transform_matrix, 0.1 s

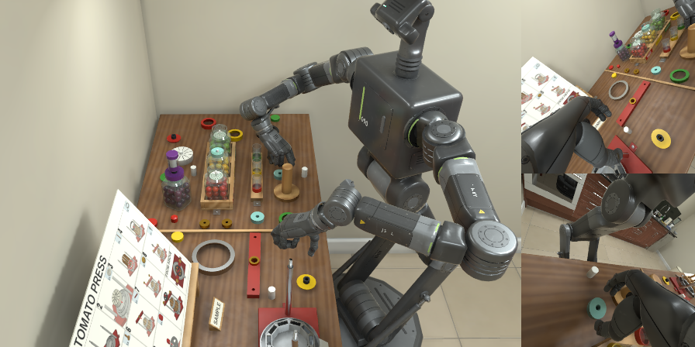R 230 -276 50, 0 0 -100, -53 85 0, 54, tips 15 12 124, 24 81 125, 6 81 125, -10 40 66, -22 39 59. L 397 230 207, 0 -1 -100, -70 72 -1, 60, tips 15 -9 124, 24 -85 125, 6 -85 125, -10 -40 66, -21 -39 59. Base. Camera 811 1061 1191, -28 -73 -63, -94 35 0
right matrix: -0.850 -0.527 0.002 0.230 -0.527 0.850 -0.002 -0.276 0.000 -0.003 -1.000 0.050; gripper: 0.054; thumb: 0.015 0.012 0.124; index: 0.024 0.081 0.125; middle: 0.006 0.081 0.125; ring: -0.010 0.040 0.066; little: -0.022 0.039 0.059
left matrix: -0.717 -0.697 0.002 0.397 -0.697 0.717 -0.006 0.230 0.003 -0.005 -1.000 0.207; gripper: 0.060; thumb: 0.015 -0.009 0.124; index: 0.024 -0.085 0.125; middle: 0.006 -0.085 0.125; ring: -0.010 -0.040 0.066; little: -0.021 -0.039 0.059
base: 0.000 0.000 0.000

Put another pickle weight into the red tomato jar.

right matrix: -0.827 -0.562 0.002 0.230 -0.562 0.827 -0.001 -0.275 -0.001 -0.002 -1.000 0.044; middle: 0.006 0.082 0.125; little: -0.021 0.039 0.059
left matrix: -0.717 -0.697 0.003 0.397 -0.697 0.717 -0.006 0.230 0.002 -0.006 -1.000 0.207; middle: 0.006 -0.084 0.125; ring: -0.010 -0.040 0.065
